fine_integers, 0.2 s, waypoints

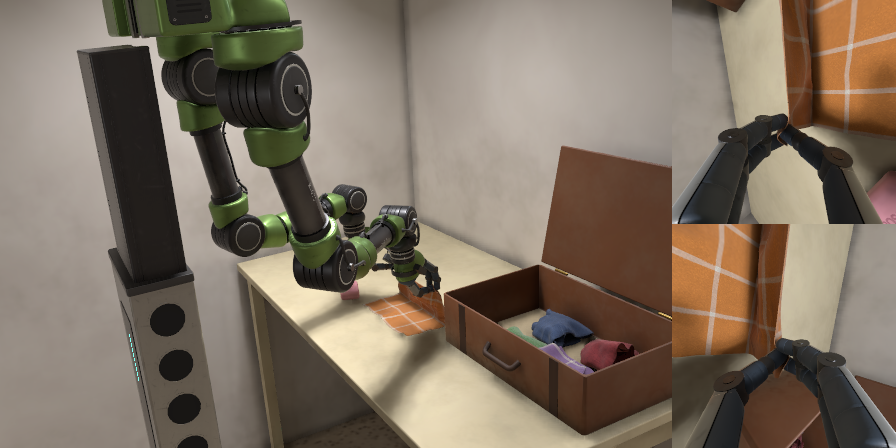R 573 93 110, 68 21 -70, 67 22 71, 0, tips 0 -5 146, 12 0 146, -12 2 147. L 568 283 109, 68 -17 -71, -69 17 -71, 0, tips 0 3 145, 12 -4 147, -12 -3 147. Base. Camera -268 -1254 815, 38 87 -31, 90 -43 -9
57288,9337,10988,14977,20532,8537,0,0,-521,14561,1152,32,14634,-1151,231,14715,56765,28318,10934,-15595,20002,-8276,0,0,328,14502,1152,-395,14708,-1152,-345,14703,0,0,0

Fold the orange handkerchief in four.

57536,9324,10785,15045,20592,8526,47,0,1272,13618,1151,-1313,13929,-1151,-1237,13950,57036,28345,10734,-15599,20024,-8242,0,0,-1341,13611,1151,1124,13935,-1151,1181,13940,-1,-18,-1
